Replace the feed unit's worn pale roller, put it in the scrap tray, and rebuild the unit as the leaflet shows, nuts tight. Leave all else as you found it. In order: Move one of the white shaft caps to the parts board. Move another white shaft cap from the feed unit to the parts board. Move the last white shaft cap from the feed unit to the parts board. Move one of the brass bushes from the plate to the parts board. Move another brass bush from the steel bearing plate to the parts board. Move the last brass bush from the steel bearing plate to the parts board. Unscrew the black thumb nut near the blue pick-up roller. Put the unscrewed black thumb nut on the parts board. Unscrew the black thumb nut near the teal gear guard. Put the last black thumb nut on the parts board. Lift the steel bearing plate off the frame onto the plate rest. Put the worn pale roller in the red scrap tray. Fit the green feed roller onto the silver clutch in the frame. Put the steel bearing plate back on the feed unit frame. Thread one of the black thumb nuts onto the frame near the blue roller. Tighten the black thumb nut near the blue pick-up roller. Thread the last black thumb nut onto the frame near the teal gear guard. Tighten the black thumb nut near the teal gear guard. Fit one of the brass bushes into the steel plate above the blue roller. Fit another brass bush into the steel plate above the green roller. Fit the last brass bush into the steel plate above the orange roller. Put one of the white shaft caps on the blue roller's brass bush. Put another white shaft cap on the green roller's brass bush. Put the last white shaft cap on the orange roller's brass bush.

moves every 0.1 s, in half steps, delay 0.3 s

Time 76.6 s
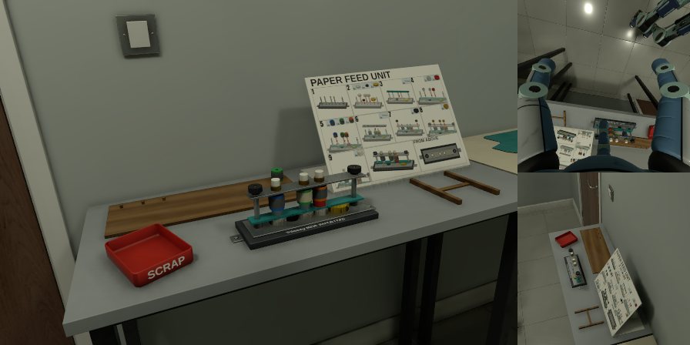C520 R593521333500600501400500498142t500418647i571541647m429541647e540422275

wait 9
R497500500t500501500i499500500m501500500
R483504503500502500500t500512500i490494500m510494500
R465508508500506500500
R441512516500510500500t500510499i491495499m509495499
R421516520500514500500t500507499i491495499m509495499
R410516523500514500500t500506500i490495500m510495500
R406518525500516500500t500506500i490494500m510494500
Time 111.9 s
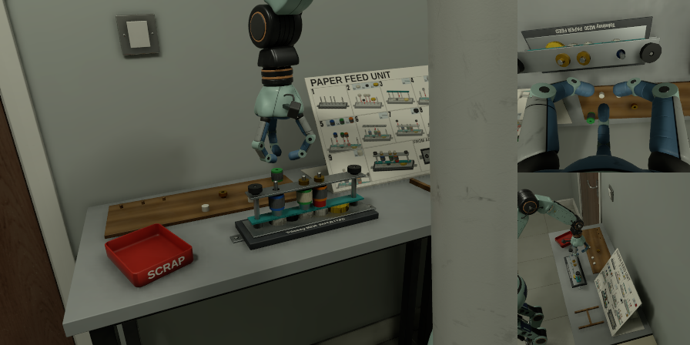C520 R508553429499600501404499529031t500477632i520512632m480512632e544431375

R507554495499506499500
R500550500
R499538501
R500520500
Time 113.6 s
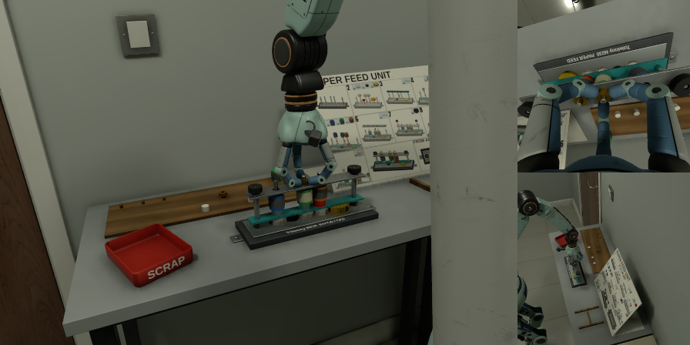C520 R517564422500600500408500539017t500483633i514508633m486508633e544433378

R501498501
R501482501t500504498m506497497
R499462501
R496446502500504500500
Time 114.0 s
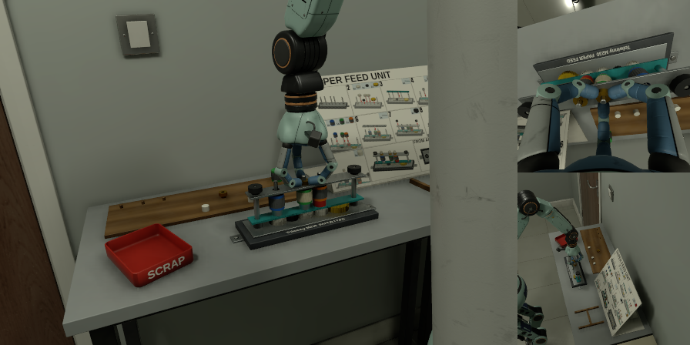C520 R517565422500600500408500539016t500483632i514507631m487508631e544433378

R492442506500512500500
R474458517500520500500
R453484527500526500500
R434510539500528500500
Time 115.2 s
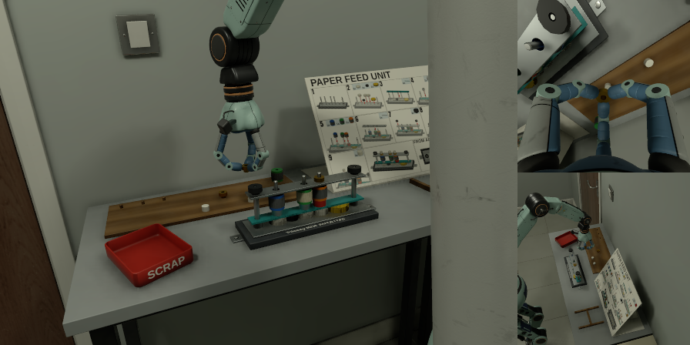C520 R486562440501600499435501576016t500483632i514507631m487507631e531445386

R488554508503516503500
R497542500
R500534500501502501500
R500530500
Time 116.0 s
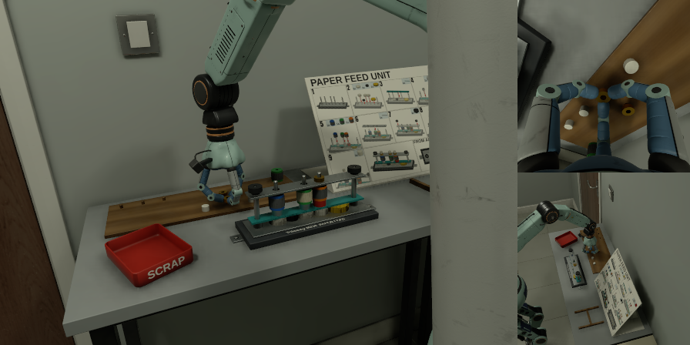C520 R476582445500600500453500588016t500483632i514507631m487507631e520465394

R500500500500498500500t500503499i495498498m503497498
R500500500500496500500t500501499i498499499m501499499
R500500500500494500500t500499500i501500500m499501500
Rt500497500i503501500m498502500
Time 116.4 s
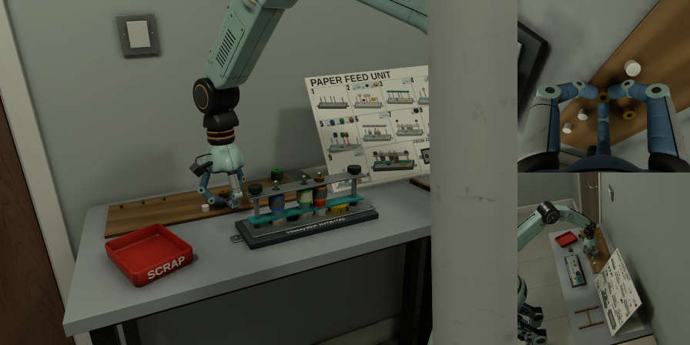C520 R476583445500600500453500588016t500483632i514507631m487507631e520466395

R500498500500496500500t500495500i505502500m496502500
R500494500500494500500t500494500i506504500m494503500
R500480500t500496501i504503501m496503501
R503464500500496500500
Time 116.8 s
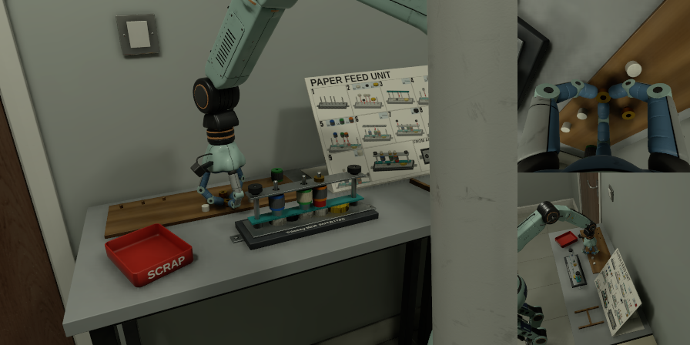C520 R476583445500600500450500587020t500481632i516508632m485509632e520466395

R511442497500482500500
R522430491500466500500
R542434481499460499500
R561448472499458499500m499500500
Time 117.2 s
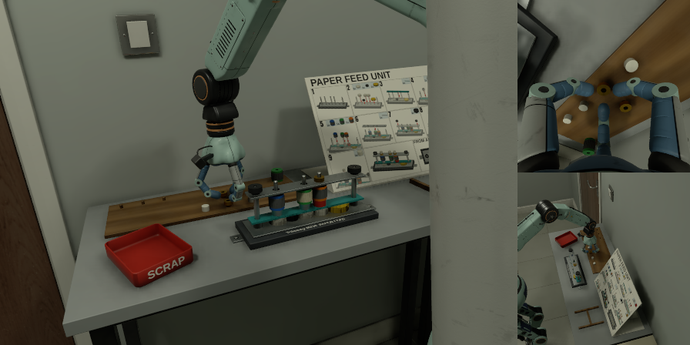C520 R476577445500600500446500584030t500476633i520511632m480511632e521463394

R577456467499458499500
R582462464499458499500
R585464461499458499500
R586464463499458499500
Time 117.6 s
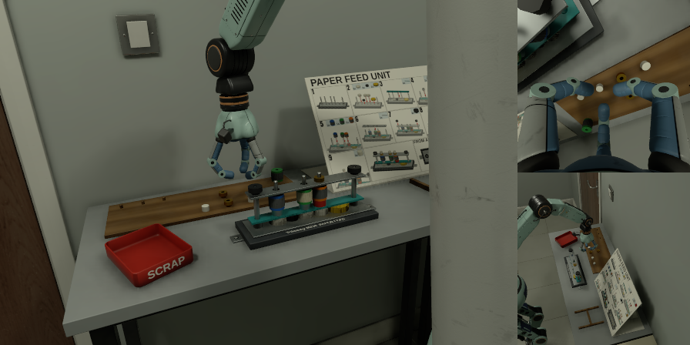C520 R487564441500600501423500564031t500476633i520511633m480512633e528450388

R585464464499458499500
R584464463499458499500
R577470467499462499500
R567480472499466499500
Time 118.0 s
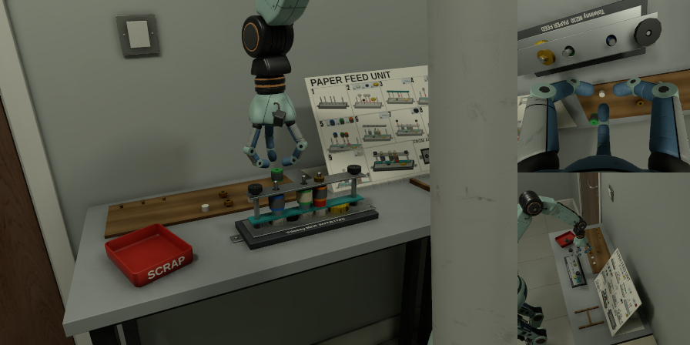C520 R506556433500600501407499536031t500476633i520511633m480512633e540436381

R550506478499466499500
R535530486499464499500
R518548492499476499500
R506554497499490499500
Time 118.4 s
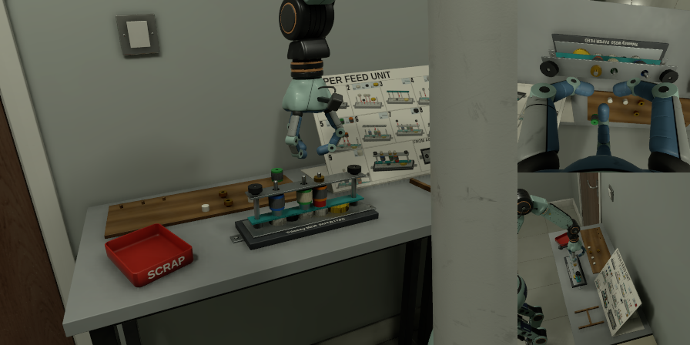C520 R521551427499600501400499508031t500476633i520511633m480512633e550428372

R500546500
R500534500
R500520500
hold
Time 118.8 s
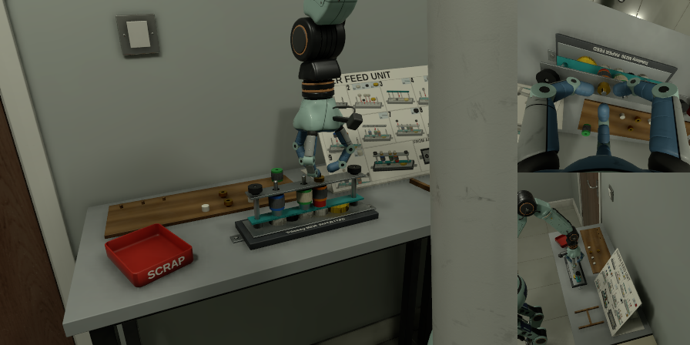C520 R525561425500600499400500493031t500476633i520511633m480512633e549430376

hold
Rt500505500i496498500m504498500
hold
Ri496498500
Rt500503500i496498500m504498500
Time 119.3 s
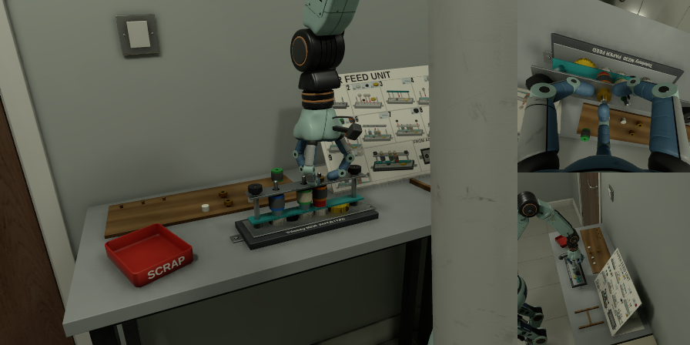C520 R525565425500600500400500493031t500476633i520511632m480512632e548432379

Rt500503500i496498500
Rt500503500i496498500m504498500
Rt500499500i501501500m504498500
Rt500500499i499499499m501499499
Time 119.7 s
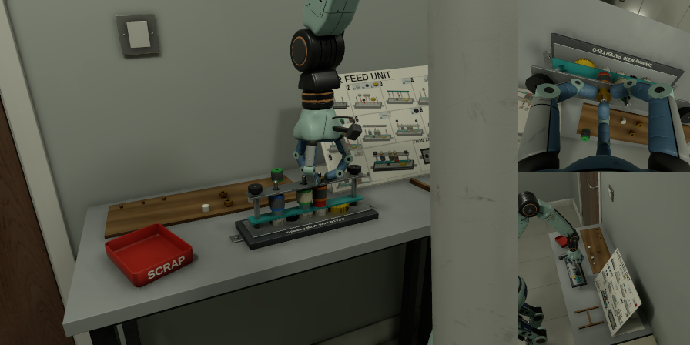C520 R525565425500600500400500493021t500481632i516509632m484509632e548432379

Rt500502498i496498497m503498497
Rt500505497i492496496m505497496
R500498500t500504498i494497497m504498497
R500482500t500503499i496497498m503498498
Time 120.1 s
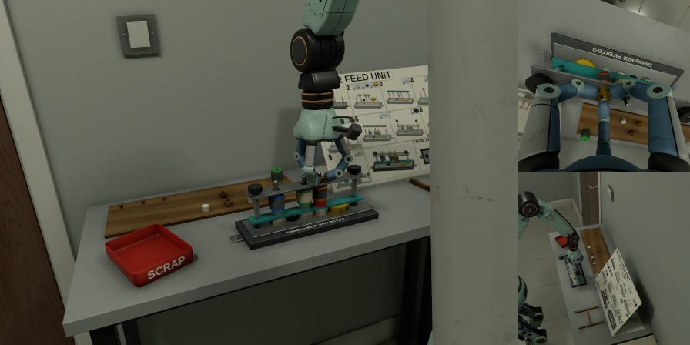C520 R525565425500600500400500493018t500482632i515508632m486508632e548432379

R500462500t500502499
R499448501
R495444506
R478458521
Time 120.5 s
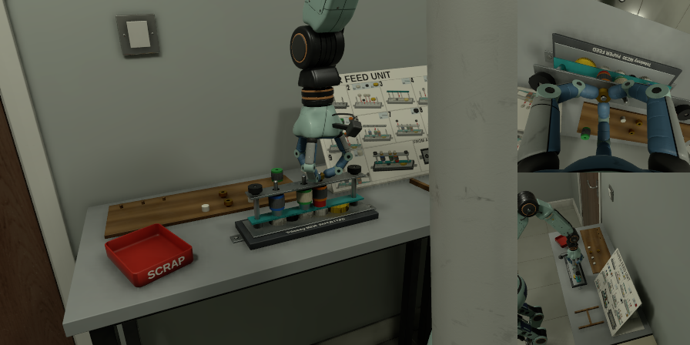C520 R525562425500600499400500493016t500483632i514508632m486508631e548432378

R463478537
R448504550t500503498i495497497m504498498
R439524560
R433534566t500504498
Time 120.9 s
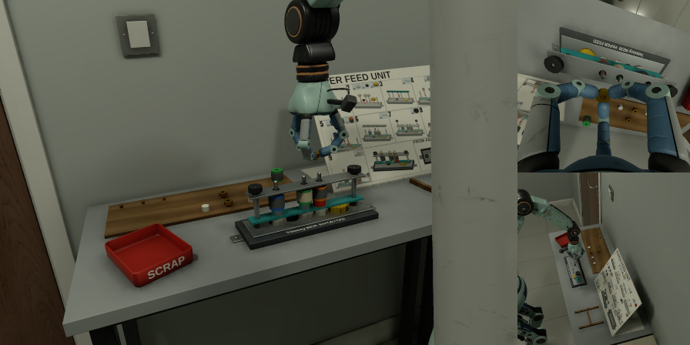C520 R522552428500600500400500493016t500483632i514508632m486507631e550428373

R429536568i494497496m505498497
R428536569
R429536571i494496496
R432536568m505497497
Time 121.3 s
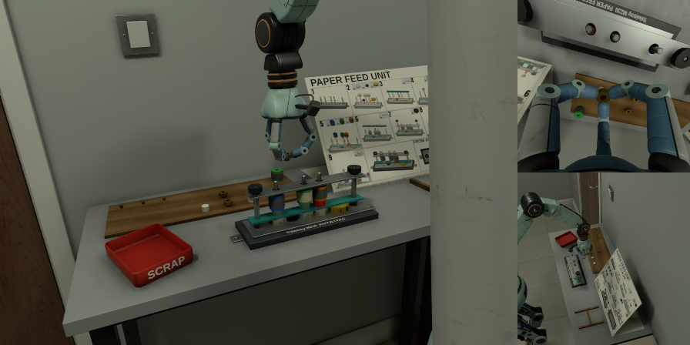C520 R508557441501600499400500493016t500483632i514508632m486507631e542437383

R436538563
R445546553
R458552540
R477550522
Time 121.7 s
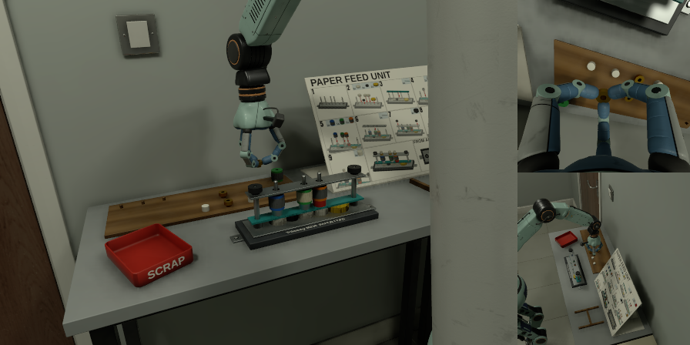C520 R492565456501600499400500493016t500483632i514507631m486508631e533453394

R492544509
R499538504
R501534501503500500500
R500530500
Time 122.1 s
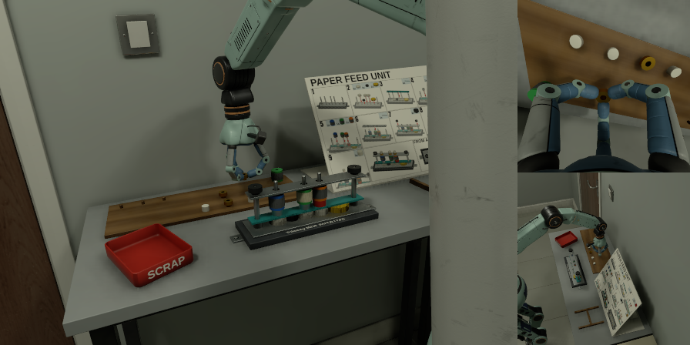C520 R484575463500600499400500493016t500483632i514507631m486507631e526468401

R500526497
R500514500
hold
hold
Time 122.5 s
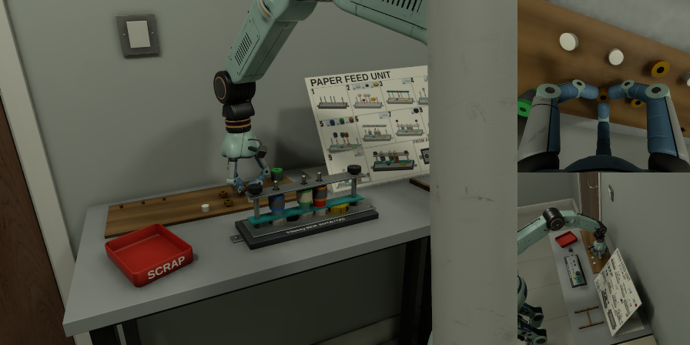C520 R484582463500600500400500493016t500483632i514507631m486507631e525472402

R500502500500498500500i496497498m504498498
R500502500500496500500t500501499i499499499m501499499
R500500500500494500500t500499500i501500500m499501500
R500500500500494500500t500497500i503502500m497502500
